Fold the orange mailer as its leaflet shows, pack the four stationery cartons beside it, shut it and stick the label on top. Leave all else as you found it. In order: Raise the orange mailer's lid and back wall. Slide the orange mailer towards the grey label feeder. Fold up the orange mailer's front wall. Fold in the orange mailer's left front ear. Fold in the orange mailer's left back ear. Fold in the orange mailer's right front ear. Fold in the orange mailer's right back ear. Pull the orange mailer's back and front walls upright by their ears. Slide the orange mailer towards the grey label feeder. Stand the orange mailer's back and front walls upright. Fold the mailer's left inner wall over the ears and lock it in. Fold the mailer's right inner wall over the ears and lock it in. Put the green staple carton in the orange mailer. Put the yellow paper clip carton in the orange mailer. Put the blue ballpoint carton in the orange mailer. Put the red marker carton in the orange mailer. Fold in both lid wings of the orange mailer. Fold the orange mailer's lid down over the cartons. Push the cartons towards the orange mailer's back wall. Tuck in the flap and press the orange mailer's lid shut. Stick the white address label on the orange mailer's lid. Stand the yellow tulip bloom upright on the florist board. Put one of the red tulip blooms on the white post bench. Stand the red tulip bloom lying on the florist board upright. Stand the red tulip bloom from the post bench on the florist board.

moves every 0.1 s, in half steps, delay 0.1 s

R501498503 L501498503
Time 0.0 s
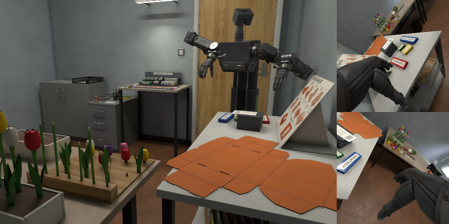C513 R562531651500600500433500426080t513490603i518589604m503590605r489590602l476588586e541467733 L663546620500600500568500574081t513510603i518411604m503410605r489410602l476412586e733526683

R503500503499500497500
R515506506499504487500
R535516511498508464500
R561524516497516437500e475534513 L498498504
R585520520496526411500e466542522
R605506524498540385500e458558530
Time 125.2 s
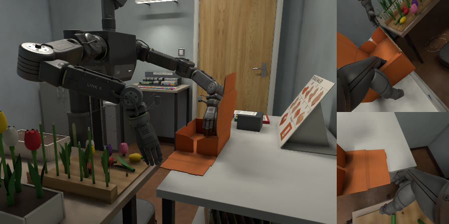C513 R487575441507580559540552425069t513498604i518580606m503581605r489582602l477580590e403502433 L544583522503600506538494592050t513492605i517429605m503429605r490429602l476427592e522515602

R497552507
R502542514
R509524519
R512510523
R512494523
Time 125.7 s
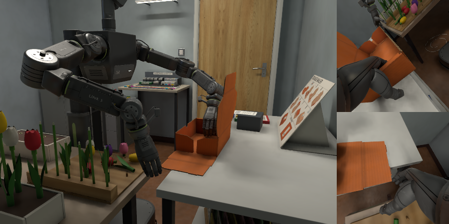C513 R487585442507580559540552425069t512498604i518580606m503581605r489582602l477580590e405507434 L544583522503600506538494592050t513492605i517429605m504429605r490429602l476427592e522515602

R511480520
R508462517
R508446517i501499500
R510432522500498500500
R511422529496494498500i502497500 Lm499497501
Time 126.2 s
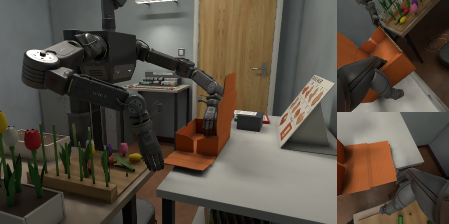C513 R489580446508580559539552424071t512498604i516583605m503581605r489582602l477580590e405506434 L544583522503600506538494592050t513492605i517430605m504430605r490429602l476427592e522515602

R514420537493488497500i502496501
R518420543487482494500i503496501
R518426549478472490500 Li501497501
R519430552470460484500
R518440554461448479500 Lm500497501
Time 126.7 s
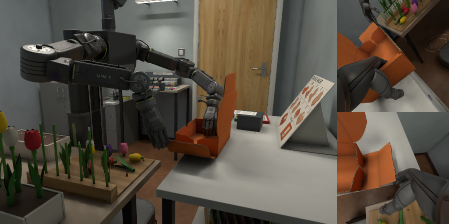C513 R492563453505585553548544424069t513498604i518580605m503581605r489582602l477580590e405502433 L544583522503600506538494592050t513492605i517429605m503430605r490429602l476427592e522515602

R520452555455438474500 Li501498500
R522466554455430469500
R525476553455422467500 Li501499500
R527486549456414470500i500501500e504502500 Li501499500
R529492548459408473500i500502500e509504500
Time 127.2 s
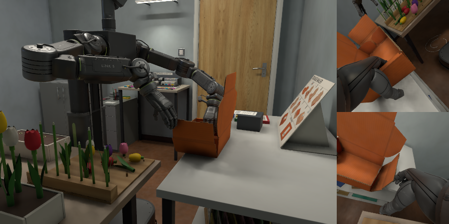C513 R497554463505597525584509447068t513498604i519578606m503581605r489582602l477580590e406502433 L544583522503600506538494592051t513492605i518428606m503429605r490429602l476427592e522515602

R533498543463406479500e520510500 Li501500500
R538504538468406488500i500503500
R543512532473406492500i500503499
R545518526476406494500 Li501500500
R545524522484410493500
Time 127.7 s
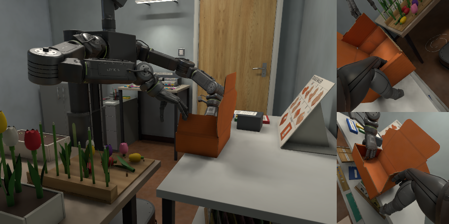C513 R505554471509600503598490516068t513498604i517578606m503581605r489582602l477580590e411505433 L544583522503600506538494592050t513492605i518429606m503430605r490429602l476427592e522515602

R544530515490414489500i501505499
R540536509499418482500i501506499 Lm499496501
R538544504508422473500
R535552496521426463500
R532554492529432458500 Li500501500
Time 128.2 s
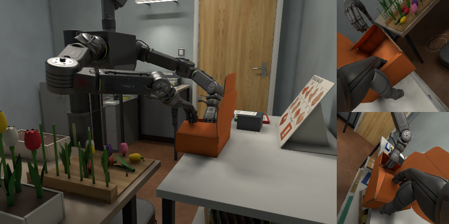C513 R514561474518598506567484573070t513498604i518581605m503581605r489582602l477580590e422513435 L544583522503600506538494592050t513492605i518429605m503430605r490429602l476427592e522515602

R522538494523452467500
R512520499513476481500i500499501
Ri499498501
Ri499497501
Lm500495501
